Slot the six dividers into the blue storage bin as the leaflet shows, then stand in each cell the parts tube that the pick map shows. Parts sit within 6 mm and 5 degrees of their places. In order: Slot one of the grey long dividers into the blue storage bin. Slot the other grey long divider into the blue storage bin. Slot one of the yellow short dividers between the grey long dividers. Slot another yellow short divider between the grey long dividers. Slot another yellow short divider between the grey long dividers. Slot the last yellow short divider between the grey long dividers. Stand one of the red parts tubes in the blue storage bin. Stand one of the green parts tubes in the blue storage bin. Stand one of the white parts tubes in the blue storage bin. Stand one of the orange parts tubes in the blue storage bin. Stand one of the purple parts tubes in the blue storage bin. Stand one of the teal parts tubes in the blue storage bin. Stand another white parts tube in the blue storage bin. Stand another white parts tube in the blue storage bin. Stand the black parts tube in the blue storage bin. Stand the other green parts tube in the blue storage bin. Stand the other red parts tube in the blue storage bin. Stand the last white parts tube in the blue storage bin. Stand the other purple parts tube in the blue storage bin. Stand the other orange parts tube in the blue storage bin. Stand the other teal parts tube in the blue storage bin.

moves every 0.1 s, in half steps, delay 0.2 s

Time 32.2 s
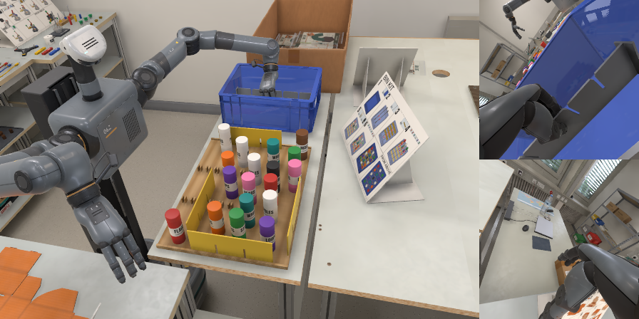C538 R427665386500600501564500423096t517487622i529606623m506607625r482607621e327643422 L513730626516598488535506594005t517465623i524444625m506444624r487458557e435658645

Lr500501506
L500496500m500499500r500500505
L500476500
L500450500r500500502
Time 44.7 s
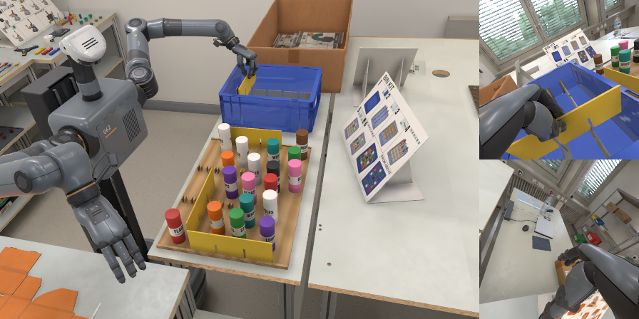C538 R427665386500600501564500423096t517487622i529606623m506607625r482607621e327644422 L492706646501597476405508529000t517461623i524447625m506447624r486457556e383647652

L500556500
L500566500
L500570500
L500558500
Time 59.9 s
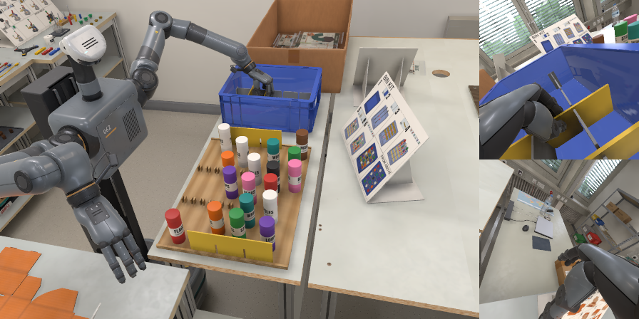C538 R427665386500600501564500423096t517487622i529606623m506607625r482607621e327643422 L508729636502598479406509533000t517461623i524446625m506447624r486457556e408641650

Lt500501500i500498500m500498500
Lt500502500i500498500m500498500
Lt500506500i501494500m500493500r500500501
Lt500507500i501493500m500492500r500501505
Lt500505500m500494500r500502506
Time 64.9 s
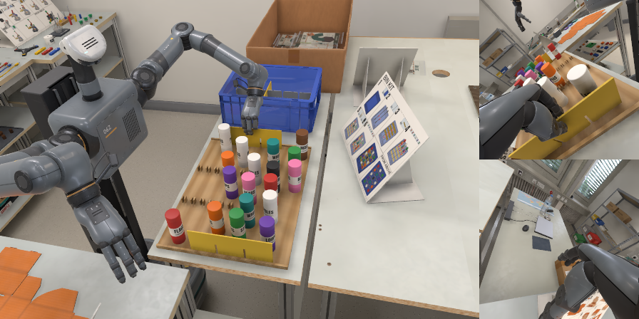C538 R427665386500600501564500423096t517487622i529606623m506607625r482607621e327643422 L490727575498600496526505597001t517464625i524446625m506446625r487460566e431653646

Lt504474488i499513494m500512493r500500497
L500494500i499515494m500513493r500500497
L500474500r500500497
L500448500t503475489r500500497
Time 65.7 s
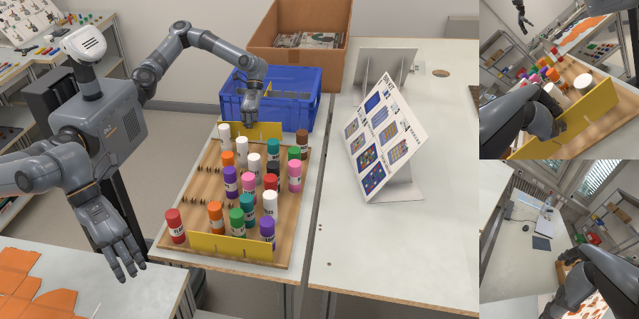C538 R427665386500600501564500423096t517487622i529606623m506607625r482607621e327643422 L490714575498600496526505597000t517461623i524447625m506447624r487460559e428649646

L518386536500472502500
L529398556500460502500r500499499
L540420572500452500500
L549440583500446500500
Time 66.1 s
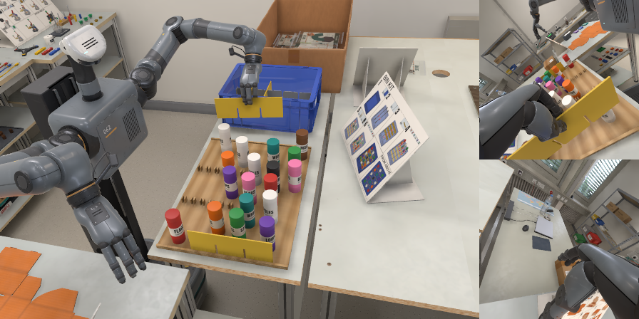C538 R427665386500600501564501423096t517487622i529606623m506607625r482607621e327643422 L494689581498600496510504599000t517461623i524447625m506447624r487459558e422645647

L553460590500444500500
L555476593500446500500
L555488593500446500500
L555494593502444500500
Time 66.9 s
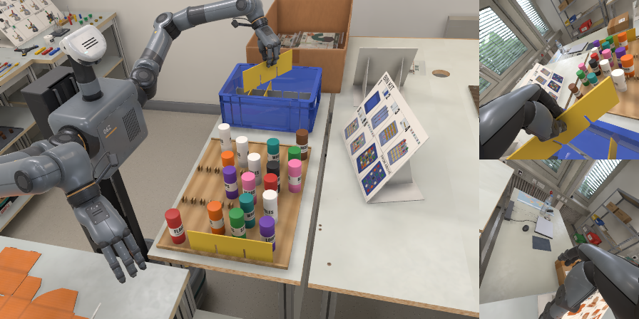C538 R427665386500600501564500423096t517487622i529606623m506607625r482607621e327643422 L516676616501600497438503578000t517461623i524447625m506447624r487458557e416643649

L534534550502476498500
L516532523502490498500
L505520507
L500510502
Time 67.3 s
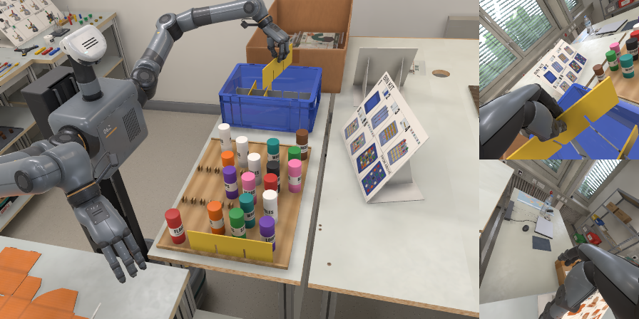C538 R427665386500600501564500423096t517487622i529606623m506607625r482607621e327643422 L526682633502600498418503556000t517461623i524447625m506447624r487458557e418644648

hold
hold
hold
L502510498496504497500
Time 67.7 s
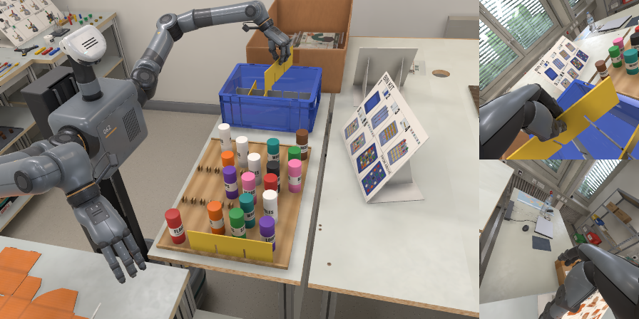C538 R427665386500600501564500423096t517487622i529606623m506607625r482607621e327643422 L526684634503600498417503556000t517461623i524447625m506447624r487458557e418644648

L505520497494508497500
L504532499496506497500
L502538498498500500500
L500542500500486500500
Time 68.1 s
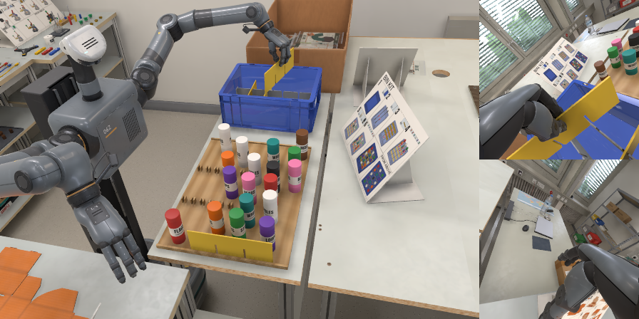C538 R427665386500600501564500423096t517487622i529606623m506607625r482607621e327643422 L527687633504600496419506559000t517461623i524447625m506447624r487458557e419645648

L498542500500474500500
L498542500500468500500
L498544500500468498500e481494503
L498544500500476498500
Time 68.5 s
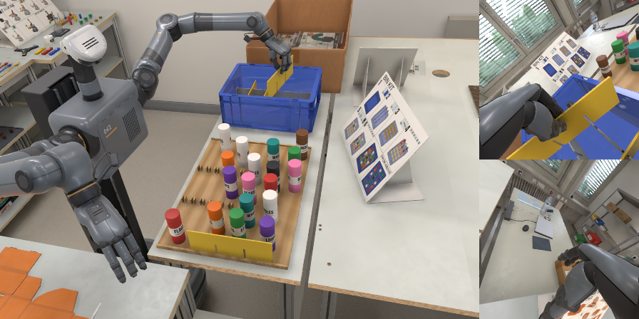C538 R427665386500600501564500423096t517487622i529606623m506607625r482607621e327643422 L527697633504600496413506548000t517461623i524447625m506447624r487458557e416643649

L500546498500486500500
L500544500500492500500
L500540500
L500544500
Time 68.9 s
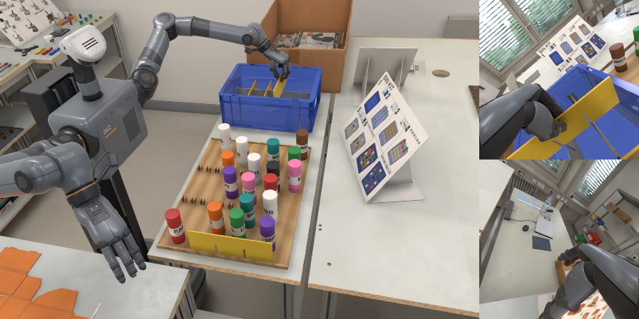C538 R427665386500600501564500423096t517487622i529606623m506607625r482607621e327644422 L527707633505600497406506534000t517461623i524447625m506447624r487458557e414643649

L498556500t504475489i499516493m500512494r500499499
L498568500
L500570500
L500558500
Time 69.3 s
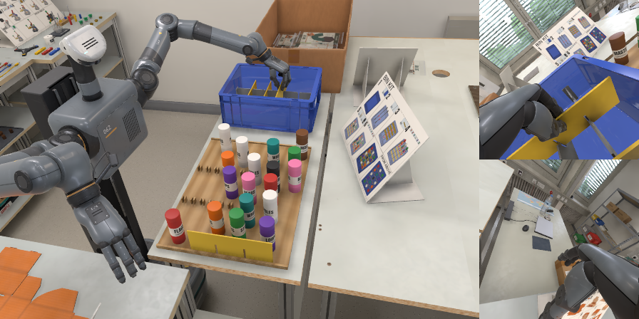C538 R427665386500600501564500423096t517487622i529606623m506607625r482607621e327644422 L526717633506600496406507533000t517462623i524447625m506447624r486457557e417645649

L500540500
L500520500
hold
hold
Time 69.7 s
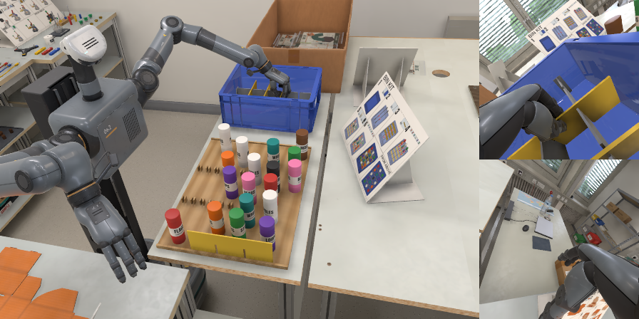C538 R427665386500600501564500423096t517487622i529606623m506607625r482607621e327643422 L526728633506600496406507533000t517462623i524447625m506448624r486457556e419647649

hold
Lt503480492i499511495m500509495
Lt501493498i500504499m500503499
Lt500501500i500499500m500499500
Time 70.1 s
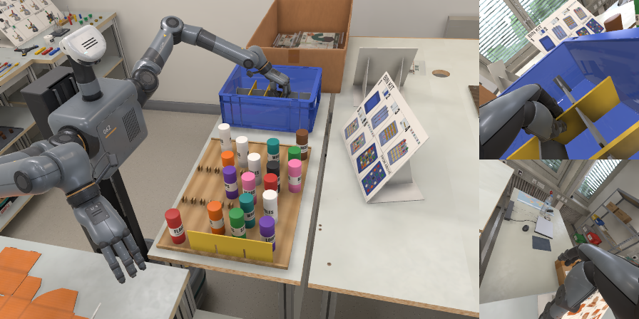C538 R426665386500600501564500423096t517487622i529606623m506607625r482607621e327644422 L526728633506600496406507534000t517463624i524446625m506447625r486457556e419647649

Lt500501500i500499500m500499500
Lt500501500i500498500m500498500
Lt500502500i500498500m500498500
Lt500505500i501491501m500493500r500501502
Lt500508500i501491500m500491500r500501505
Lt500505500i501494499r500501505
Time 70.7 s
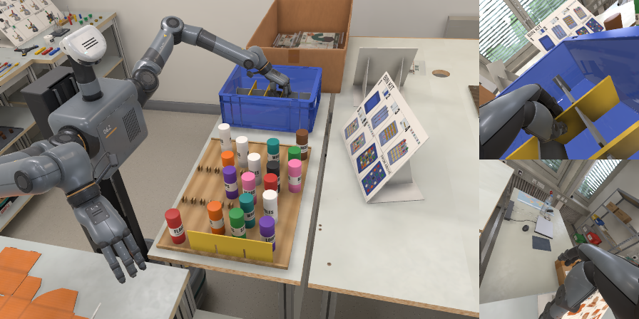C538 R427665386500600501564500423096t517487622i529606623m506607625r482607621e327644422 L526729633506600496406507534005t517465624i524444625m506445625r486457556e419647649

Lt500501500r500501505
Lr500501505
Lr500501504
L500496500r500501503
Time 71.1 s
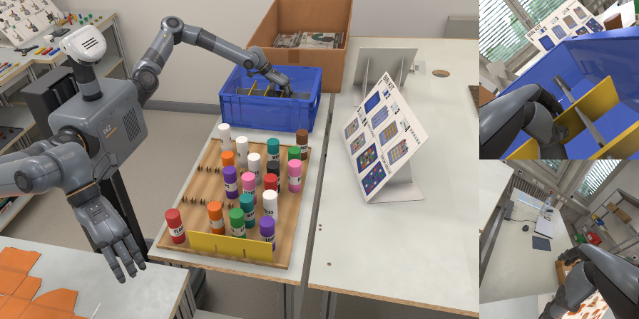C538 R427665386500600501564500423096t517487622i529606623m506607625r482607621e327644422 L526729632506600496406507534018t517471624i525436624m506436625r487459563e419647649

L498476500
L498450498
L496420489500502500500
L490400476500504500500
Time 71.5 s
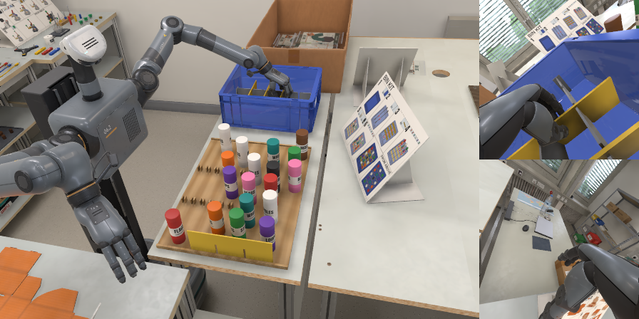C538 R427665386500600501564500423096t517487622i529606623m506607625r482607621e327644422 L526726633506600496406507533017t517470624i525436624m506436625r487460566e418646649

L482406442500510502500
L474426406500516502500
L471448385500520500500
L468464377500524500500
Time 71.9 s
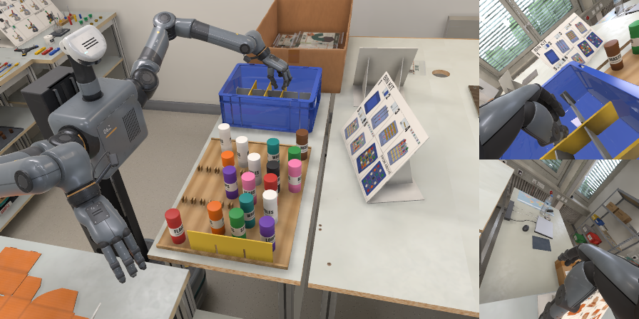C538 R427665386500600501564500423096t517487622i529606623m506607625r482607621e328644422 L524708626506600496407507537017t517470624i525436624m506436625r487460566e413642649

L467476375500528502500
L465482372498530502500
L467488373498530502500
L467492373500530502500
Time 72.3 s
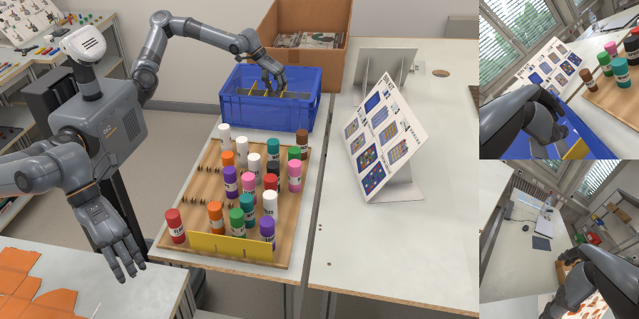C538 R427665386500600501564500423096t517487622i529606623m506607625r482607621e327644422 L516699597505600496417506555017t517470624i525436624m506436625r487460566e413641648

L467494373500532500500
L465496372500532500500
L465498372500530500500
L465500372498530500500e575538474
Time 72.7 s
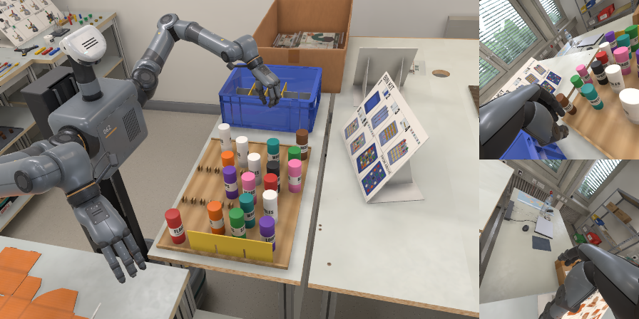C538 R427665386500600501564500423096t517487622i529606623m506607625r482607621e327644422 L508697569503600495432506573017t517470624i525436624m506436625r487460566e424647647

L465500372498530500500e579538465
L465500372500532500500e585540452
L465500372500532500500e588542438
L465500372500530500500e584536427
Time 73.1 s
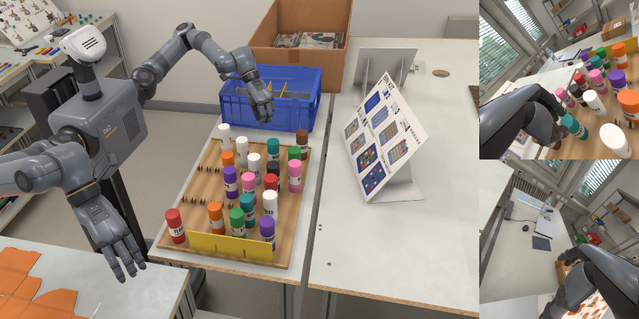C538 R427665386500600501564500423096t517487622i529606623m506607625r482607621e327643422 L500697542502600494450506586017t517470624i525436624m506436625r487460566e442656639

L465500372500530500500e577530418
L465500372500530500500e571524407
L465500374500530500500
L465502374498530498500
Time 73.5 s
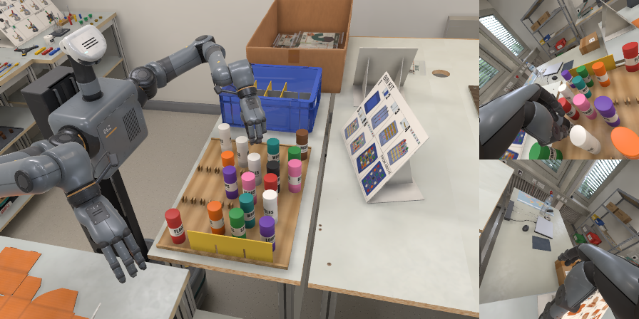C538 R427665386500600501564500423096t517487622i529606623m506607625r482607621e327643422 L492696514500600494472505596017t517470624i525436624m506436625r487460566e459663621

L465504372498530498500
L465508372498530500500e530506383
Re500500500 L465512374500530500500
L464516376500528498500
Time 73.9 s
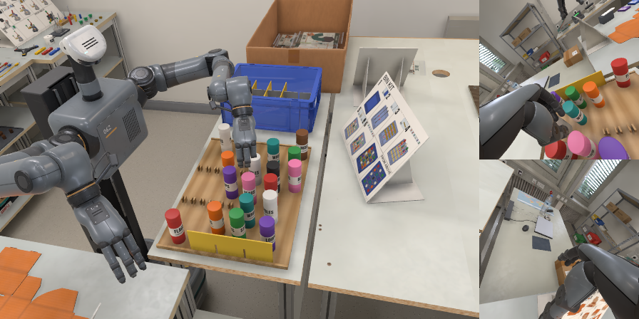C538 R427665386500600501564500423096t517487622i529606623m506607625r482607621e328644422 L484697486499600495494505600017t517470624i525436624m506436625r487460566e468666596

L464522376498526498500
L468534381498524498500
L472546390496520497500
L475558406496516497500
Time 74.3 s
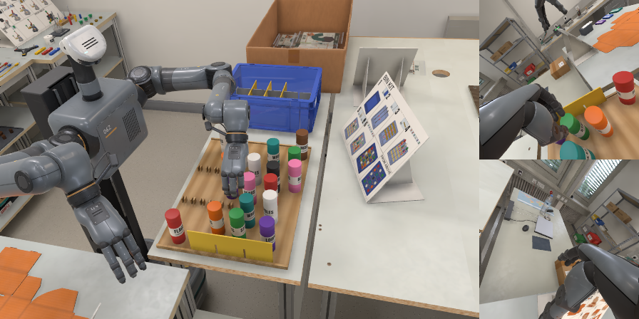C538 R427665386500600501564500423096t517487622i529606623m506607625r482607621e327643422 L476701459498600496516504599017t517470624i525436624m506436625r487460566e468668568

L486560439498508500500
L497550471498502500500
L501534492
L502516500
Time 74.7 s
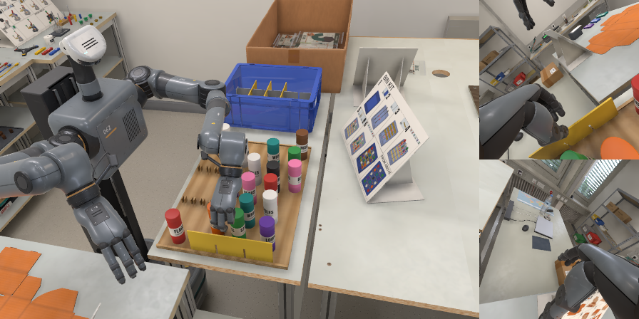C538 R426665386500600501564500423096t517487622i529606623m506607625r482607621e327643422 L471713441498600496526505597017t517470624i525436624m506436625r487460566e462673553

L502506500498500500500
hold
hold
hold
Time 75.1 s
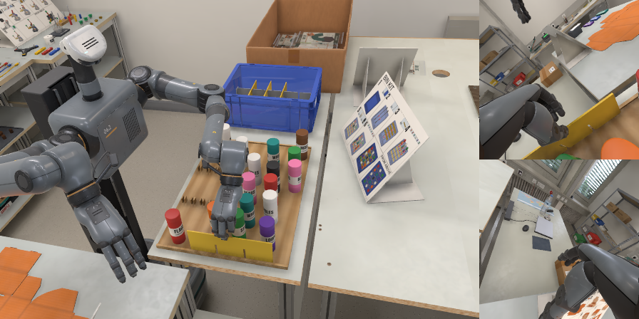C538 R427665386500600501564500423096t517487622i529606623m506607625r482607621e327643422 L471717441499600495526506596017t517470624i525436624m506436625r487460566e462674553

hold
hold
L502498502
hold
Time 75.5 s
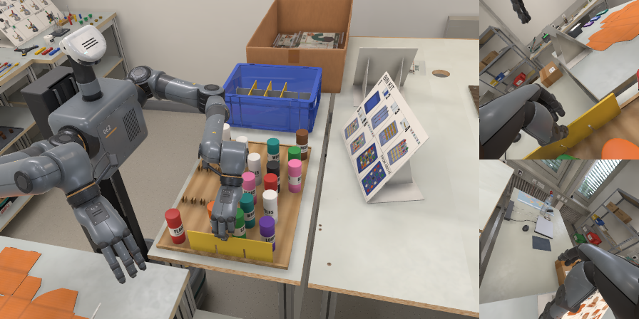C538 R427665386500600501564500423096t517487622i529606623m506607625r482607621e327643422 L471717441499600494526506596017t517470624i525436624m506436625r487460566e462674553

hold
hold
L500520502
L500542502502502500500
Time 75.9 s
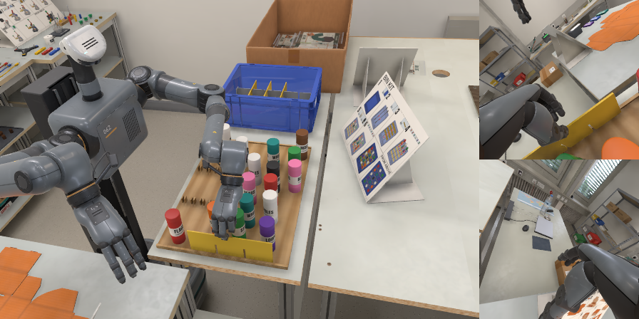C538 R427665386500600501564500423096t517487622i529606623m506607625r482607621e327643422 L472716441499600494526506596017t517470624i525436624m506436625r487460566e462674553

L500550502e496518497
L502542500e498512500
L500524500
hold
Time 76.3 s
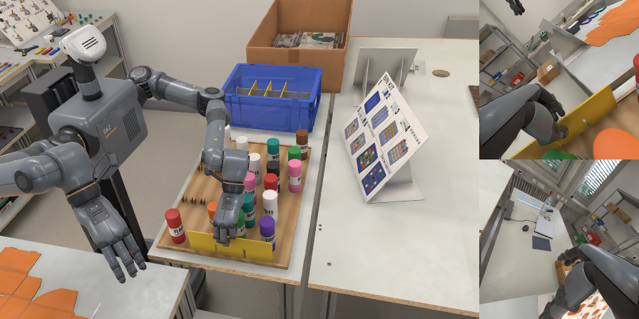C538 R427665386500600501564500423096t517487622i529606623m506607625r482607621e327643422 L472725441498600495527505596017t517470624i525436624m506436625r487460566e462677553

hold
hold
Lt500497500i500502500m500503500
Lt500494500i500504500m500505500
Lm500505500
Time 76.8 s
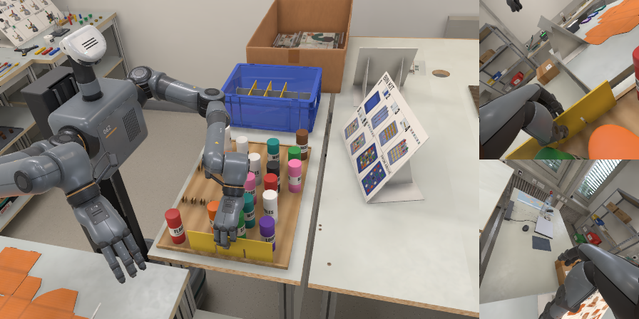C538 R427665386500600501564500423096t517487622i529606623m506607625r482607621e327644422 L472727441498600495527505596017t517470624i525436624m506436625r487460566e462678553

Lt500495500i500504500m500505500
Lt500495500i500504500m500505500
Lt500495500i500504500m500506500
Lt500495500i500504500m500506500
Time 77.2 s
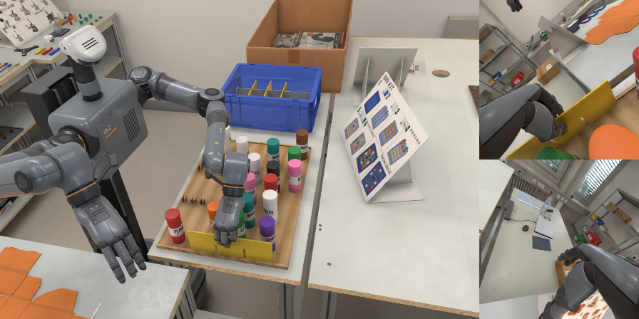C538 R427665386500600501564500423096t517487622i529606623m506607625r482607621e327644422 L472727441498600495527505596004t517463624i525442624m506443625r487460566e462678553

Lt500500499i500505500m500500499
Li500505500
Lt502487496i500504499m500507497r500500499
Lt503475491i499507496m500512495r500500497
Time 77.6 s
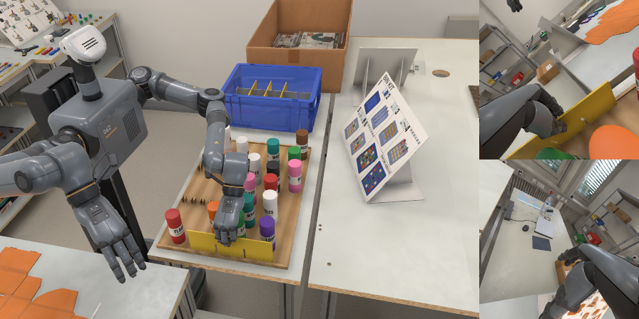C538 R427665386500600501564500423096t517487622i529606623m506607625r482607621e327644422 L471726441498600495527505596002t516463624i524445625m506445625r487460566e462678553

Lt504468487i499511494m500515493
L500496500t504471487i499513494m500515492r500500497
L500474500m500516492r500500497
L500446500r500500497
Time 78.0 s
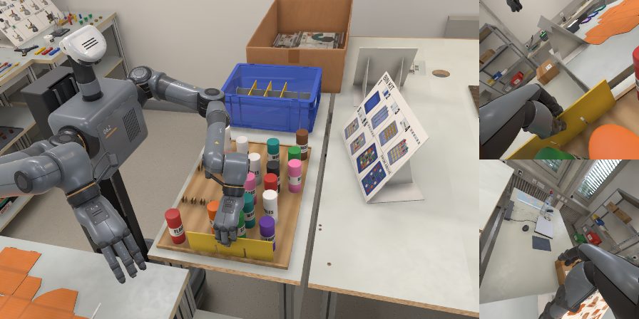C538 R427665386500600501564500423096t517487622i529606623m506607625r482607621e327644422 L472726441498600495527505596000t516459624i524444625m506445625r487460563e462678553

L498416502i499514494r500500497
L498392502
L500380502t504473488m500516491r500499497e497440495
L501380508500498500500e498436502
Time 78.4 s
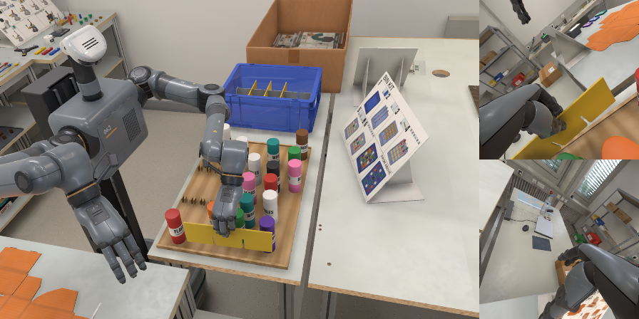C538 R427665386500600501564500423096t517487622i529606623m506607625r482607621e327644422 L472710441499600495527505596000t516459624i524444625m506446625r487460560e462671552

L510390536500494500500
L525410569500492500500r500499499
L536434596500488502500
L542452609500484502500
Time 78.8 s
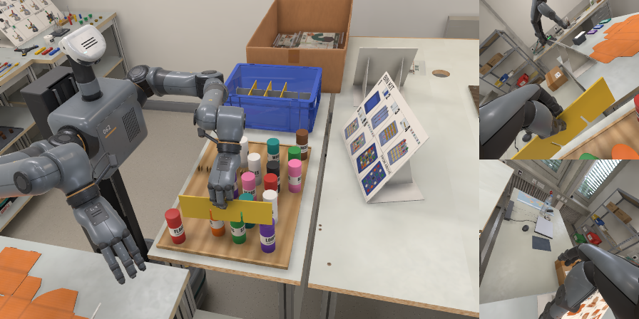C538 R426665386500600501564501423096t517487622i529606623m506607625r482607621e327643422 L474687448499600495523505597000t516459624i524444625m506446625r487459557e464660558

R502498502 L545468615502480502500e518490607
L543476615502478500500e510492607
L541482615502476500500e499494609
R498500500 L541486615502476502500
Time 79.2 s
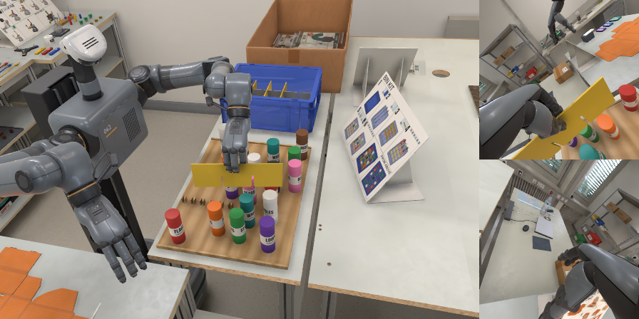C538 R427665386500600501564501423096t517487622i529606623m506607625r482607621e327643422 L483679469500600495511505599000t517459624i524444625m506446625r487458557e468659575

L543490617502476502500
L544492619502476500500
L544496619502476500500
L545496617500476500500e464494589
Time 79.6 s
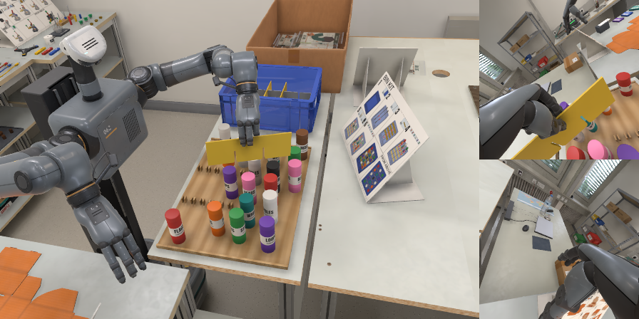C538 R427665386500600501564501423096t517487622i529606623m506607625r482607621e328644422 L493676497501600495490505599000t517459624i524444625m506446625r487458557e466658604

L545496617500474502500e456490588
L543498615502476502500e454490577
L543498615502476500500
L543496617502476500500
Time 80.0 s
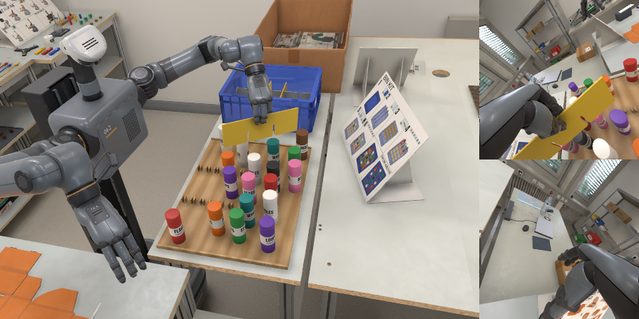C538 R427665386500600501564500423096t517487622i529606623m506607625r482607621e328643422 L503675523501600495472505596000t517459624i524444625m506446625r487458557e457657622

L543496617502476500500
L543496617500476500500m500517490r500499499
L543496615500476500500
L543496617502474500500
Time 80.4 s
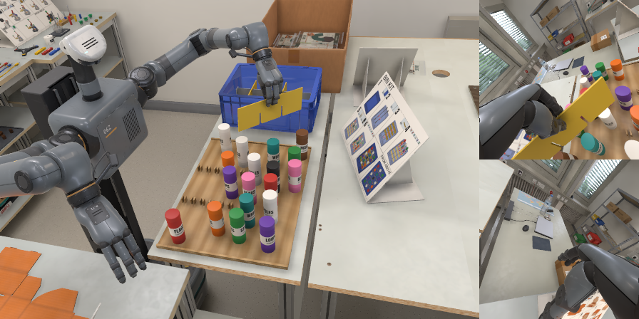C538 R427665386500600501564501423096t517487622i529606623m506607625r482607621e327643422 L513675548502600496455505589000t517460624i524444625m506446625r486458557e446655635

L543496615502474500500
L543498615502476498500
L543500617500476500500
L541500615500476500500
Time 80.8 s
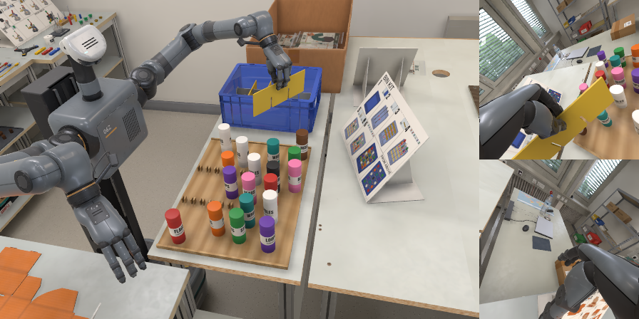C538 R427665386500600501564500423096t517487622i529606623m506607625r482607621e327643422 L523674573503600497439504579000t517460624i524444625m506446625r486457556e437652642

L543500617502476500500
L543502615502478500500
L543508615502478498500e496496501
L542512613502480498500e502498498
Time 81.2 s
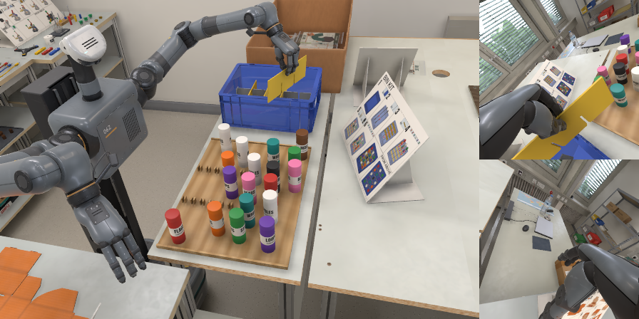C538 R427665386500600501564500423096t517487622i529606623m506607625r482607621e327643422 L532674598503600497426504567000t517460624i524444625m506446625r486457556e433651644

L539514606500484498500
L534520595500488500500t503474489
L525524569502490500500
L516522539
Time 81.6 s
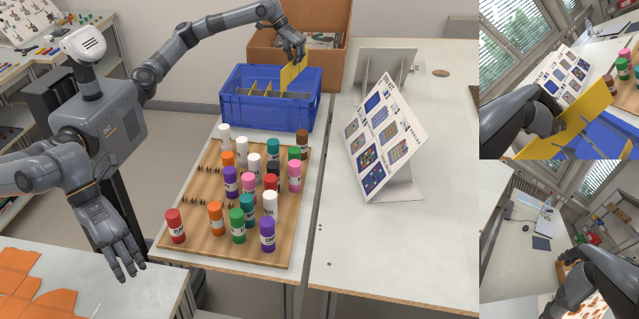C538 R427665386500600501564500423096t517487622i529606623m506607625r482607621e327643422 L541678621503600498418504558000t517460624i524444625m506446625r486457556e435652643

L507516515
L501506504
hold
L498500500
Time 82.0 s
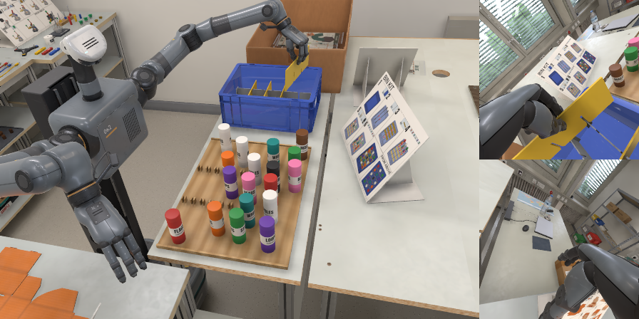C538 R427665386500600501564500423096t517487622i529606623m506607625r482607621e327643422 L543681627503600499417503556000t517460624i524444625m506447625r486457556e437654642

hold
hold
hold
hold
L498498498
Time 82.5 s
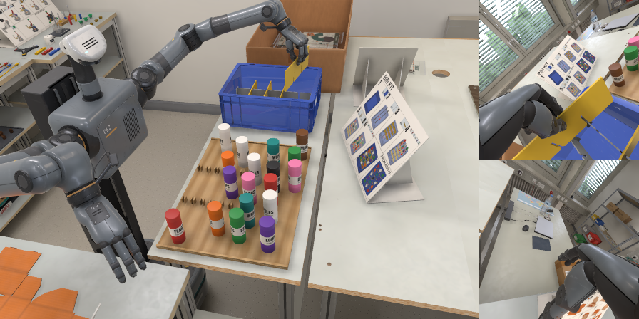C538 R427665386500600501564500423096t517487622i529606623m506607625r482607621e327643422 L543682627503600499417503556000t517460624i524444625m506447625r486457556e436654643

hold
L498498500
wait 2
L498516500501510496500
L498534500501520494500
